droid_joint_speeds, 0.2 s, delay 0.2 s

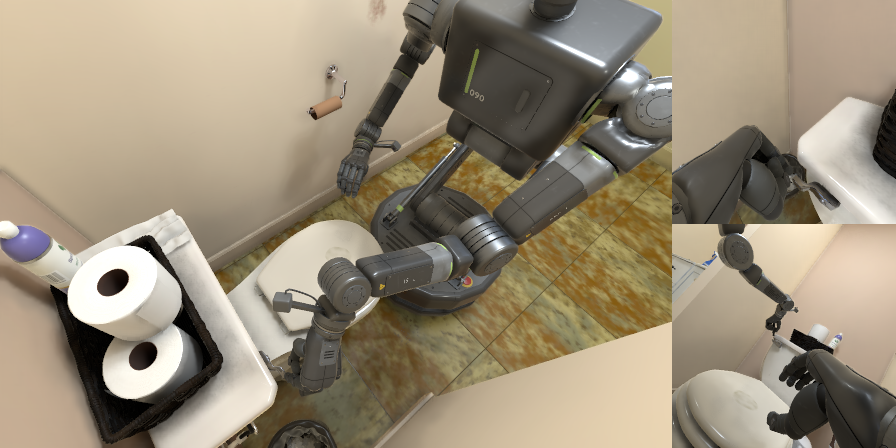R joints -35 26 -2 102 -16 39 29, 273 -215 541, 64 40 -66, 58 31 75, 45, tips 15 16 125, 21 77 126, 4 77 125, -12 78 122, -28 80 109. L joints 57 -9 -19 61 -23 -72 93, 737 77 673, 42 -32 -85, -52 -85 7, 0, tips 21 -44 80, 18 -48 125, 6 -44 75, -10 -41 67, -22 -38 59. Torso joints 138. Camera 748 189 1350, -37 -37 -85, -74 68 3

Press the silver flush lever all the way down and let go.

[0.00, 0.00, 0.00, 0.01, 0.00, 0.00, 0.00, 0.53, 0.000, 0.000, 0.000, 0.000, 0.000, 0.000, 0.000, 0.000, 0.000, 0.000, 0.000, 0.000, 0.000, 0.000, 0.000, 0.05, 0.10, -0.38, -0.22, 0.20, 0.12, 0.34, 1.00, 0.000, 0.000, 0.000, 0.000, 0.000, 0.000, 0.000, 0.000, 0.000, 0.000, 0.000, 0.000, 0.000, 0.000, 0.000, -0.001]
